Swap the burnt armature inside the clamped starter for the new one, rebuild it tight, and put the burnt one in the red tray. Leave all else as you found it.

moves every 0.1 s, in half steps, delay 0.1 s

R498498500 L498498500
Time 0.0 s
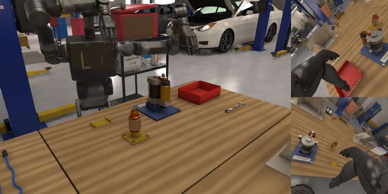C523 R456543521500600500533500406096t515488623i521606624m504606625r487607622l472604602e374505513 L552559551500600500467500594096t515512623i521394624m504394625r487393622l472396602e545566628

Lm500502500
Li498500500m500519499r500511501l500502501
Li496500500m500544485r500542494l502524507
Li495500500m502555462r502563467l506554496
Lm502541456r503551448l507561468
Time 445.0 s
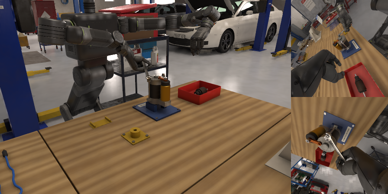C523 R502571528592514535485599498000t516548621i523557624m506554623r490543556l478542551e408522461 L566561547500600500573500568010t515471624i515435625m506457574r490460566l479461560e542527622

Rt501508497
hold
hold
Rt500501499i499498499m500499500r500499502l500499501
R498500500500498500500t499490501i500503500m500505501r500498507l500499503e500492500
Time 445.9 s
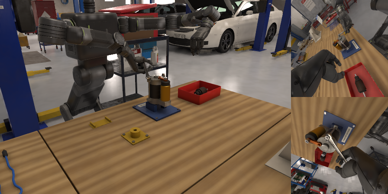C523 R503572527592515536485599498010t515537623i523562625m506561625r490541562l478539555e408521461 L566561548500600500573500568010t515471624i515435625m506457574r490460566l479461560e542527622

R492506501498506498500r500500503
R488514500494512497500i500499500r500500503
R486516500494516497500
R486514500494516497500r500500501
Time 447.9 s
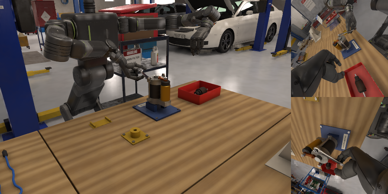C523 R494581526599512511489599491019t515530625i524564625m506564625r490540566l479539559e411536462 L566561548500600500573500568010t515471624i515435625m506457574r490460566l479461560e542527622

R490498513498494500500
R490498513498496500500
R488498514500496500500
R488498514500496500500i499500500
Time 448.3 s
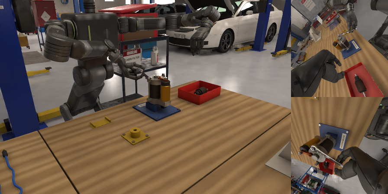C523 R492581529598512515489599490019t515530625i524563625m506564625r490540566l479539559e411536462 L566561548500600500573500568010t515471624i515435625m506457574r490460566l479461560e542527622

R490496511500496500500
R493498507500496500500
hold
Ri501500500
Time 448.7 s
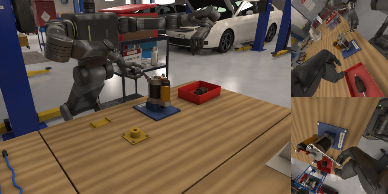C523 R491581531598513517489599490019t515530625i523564625m506564625r490540566l479539559e411537462 L566561548500600500573500568010t515471624i515435625m506457574r490460566l479461560e542527622

hold
Rt500503500i501501500m500497500
R498498500t500504499i500499500m500498499
R500500500t501509497i499496499m500496498r500500498l500501499
Rt501513495i499493498m500494497r500500497l501500497
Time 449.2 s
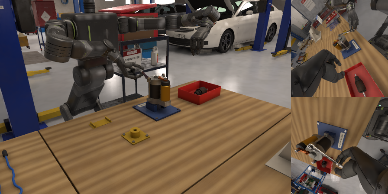C523 R491581532598513518489599490015t515533624i524564625m506562625r490540566l479539559e411537462 L566561548500600500573500568010t515471624i515435625m506457574r490460566l479461560e542527622

Rt501510497i499495499m500496499r500500497l501501497
Rt500507498i499496499m500497499r500500497
Rt500505499m500497499r500500497l501501498
Ri500497499l500500498
Rt501506498i500495499m500495499r500500497l500500498
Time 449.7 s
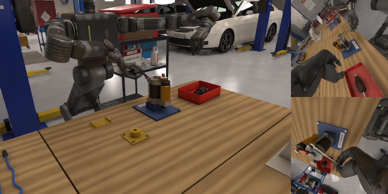C523 R491582532598513518489599490001t516543621i523559624m506558623r490541561l479540555e411537462 L566561548500600500573500568010t515471624i515435625m506457574r490460566l479461560e542527622

Rt501507498l500500498
Ri499495499r500501497l500501498
Rt500508497i499494498m499495498l500501498
Rt501509497m499494498r500501498
Rr500501498l500501499
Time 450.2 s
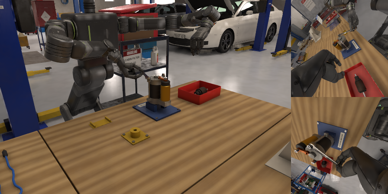C523 R491582532598513518489599490000t516543622i523558624m506557624r490541558l478541552e411537462 L566561548500600500573500568010t515471624i515435625m506457574r490460566l479461560e542527622

hold
R498498502500502498500i499494498m500494497r500501499
R493496509r500501499e510500504
R487494516e515496506
R487490518e515496506
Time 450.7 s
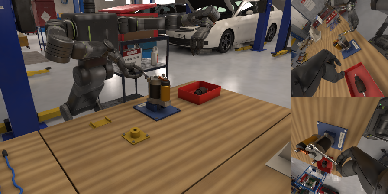C523 R491581532598512517490599490000t516543622i523558624m506557624r490542556l478542551e412537463 L566561548500600500573500568010t515471624i515435625m506457574r490460566l479461560e542527622

R490484515
R494472509500498500500
R503460496500496502500
R521462481503488505500
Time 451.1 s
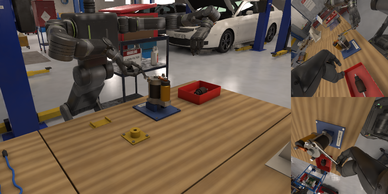C523 R489578535598512518490599490000t517542622i523559625m506556624r490543556l478542551e415535464 L566561548500600500573500568010t515471624i515435625m506457574r490460566l479461560e542527622

R542468466505480509500t499510496m500496498
R553474458506476511500e469428489
R556476456507474509500e477432494
R544494462505482505500e490460500
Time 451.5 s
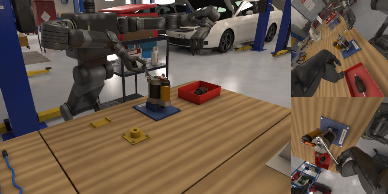C523 R495573532595516528486599491000t516542622i523559625m506555623r490543556l478542551e409524461 L566561548500600500573500568010t515471624i515435625m506457574r490460566l479461560e542527622

R524510479504490503500t501506498e498494500
R505512493502496502500i500496499m499497499e502502500
Rt501506498
Ri500495499
